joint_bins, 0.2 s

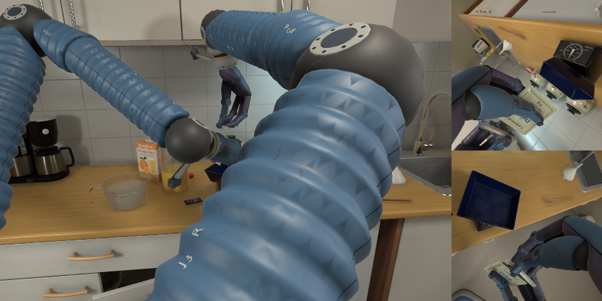R joints 130 -9 -89 65 -73 96 -105, 619 335 1249, -37 1 -93, 93 -2 -37, 0, tips 15 34 144, 22 46 143, 6 46 142, -11 44 138. L joints -17 142 40 137 60 -86 20, 587 330 1181, 34 92 -18, -85 39 35, 3, tips 15 -34 144, 22 -52 141, 6 -52 142, -10 -54 137. Torso joints 272. Camera 214 -285 1412, 53 79 -31, 83 -56 -2

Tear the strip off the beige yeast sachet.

129 126 129 122 128 130 124 0 128 128 128 128 128 128 128 128 128 128 128 128 128 128 128 128 128 128 128 0 128 128 128 128 128 128 128 128 128 128 128 128 128
